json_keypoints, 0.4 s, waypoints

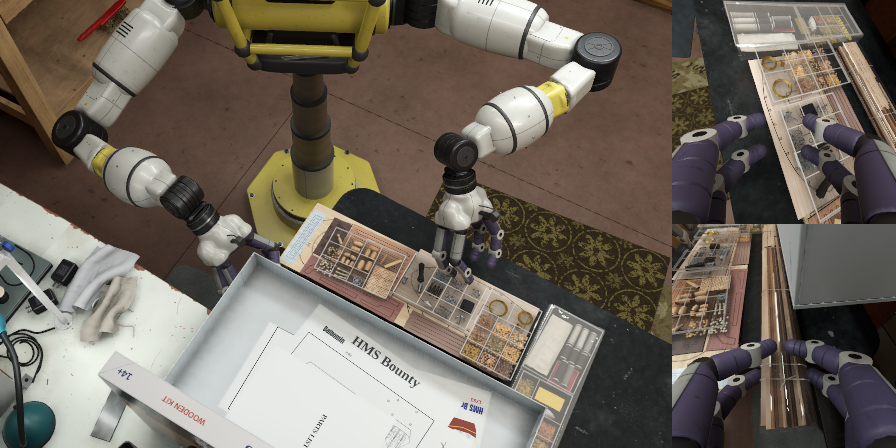R 812 -55 43, 38 61 -69, 84 -54 0, 10, tips 29 -23 227, 29 13 224, -29 50 234, -29 -50 234. L 741 497 79, 52 22 -83, 65 -73 21, 60, tips 29 43 235, 29 -43 235, -29 -43 235, -29 43 234. Camera 1586 178 1766, -49 -3 -87, -5 100 0
{"right": {"points": [765.8, -128.3, 126.2, 799.1, -47.3, 42.9, 824.3, -63.2, 42.8], "thumb": [29.5, -22.7, 226.9], "index": [29.5, 12.7, 224.4], "middle": [-29.5, 49.6, 233.9], "ring": [-29.5, -50.1, 233.9]}, "left": {"points": [679.4, 470.3, 178.0, 767.3, 468.3, 87.2, 715.4, 526.3, 70.5], "thumb": [29.5, 42.6, 234.7], "index": [29.5, -42.6, 234.8], "middle": [-29.5, -43.1, 234.6], "ring": [-29.5, 43.1, 234.5]}}

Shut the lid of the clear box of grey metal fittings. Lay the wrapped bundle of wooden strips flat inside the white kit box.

{"right": {"points": [752.5, -143.7, 146.7, 780.9, -58.7, 64.0, 817.9, -82.2, 64.0], "thumb": [29.5, -29.0, 230.4], "index": [29.5, 21.2, 228.3], "middle": [-29.5, 19.7, 226.9], "ring": [-29.5, -20.2, 226.9]}, "left": {"points": [682.9, 461.0, 208.4, 771.0, 459.7, 115.9, 713.4, 523.9, 101.5], "thumb": [29.5, 46.6, 234.7], "index": [29.5, -46.6, 234.8], "middle": [-29.5, -46.1, 234.6], "ring": [-29.5, 46.1, 236.5]}}
